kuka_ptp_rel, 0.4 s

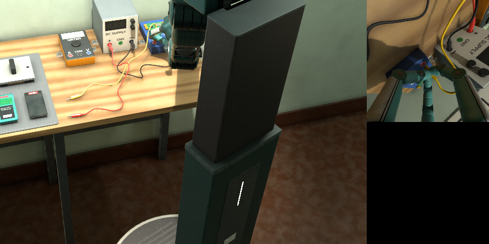R joints 40 28 74 2 -99 -49, 533 -278 65, 68 10 -72, 71 13 69, 0, tips 0 -1 143, 10 6 148, -10 6 148. Torso joints 691. Base. Camera -767 811 1311, 51 -50 -70, -64 -76 8

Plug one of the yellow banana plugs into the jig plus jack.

PTP_REL {A1 -0.06, A2 0.13, A3 -0.16, A4 -0.22, A5 -0.32, A6 -0.03}
GRIP(14.4)
SET_thumb({thumb_x 0.0, thumb_y 1.9, thumb_z 0.7})
SET_index({index_x -2.1, index_y -1.1, index_z 0.0})
SET_middle({middle_x 1.1, middle_y -1.1, middle_z 0.0})
